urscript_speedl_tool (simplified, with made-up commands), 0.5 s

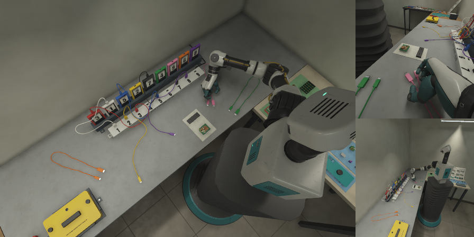R 216 1110 591, 34 85 -40, -75 -1 -66, 21, tips 16 22 106, 17 72 108, 6 44 74, -10 40 66, -21 39 60. Base. Camera 1143, 1 93 38, 100 -1 0

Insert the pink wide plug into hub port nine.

speedl(in_tool([0.000, 0.000, 0.009, 0.00, 0.00, 0.00]), a=5)
rq_move(198)
set_thumb([0.000, 0.000, 0.000])
set_index([0.000, 0.000, 0.000])
set_middle([0.000, 0.000, 0.000])
set_ring([0.000, 0.000, 0.000])
set_little([0.000, 0.000, 0.000])
set_base([0.000, 0.000, 0.000])
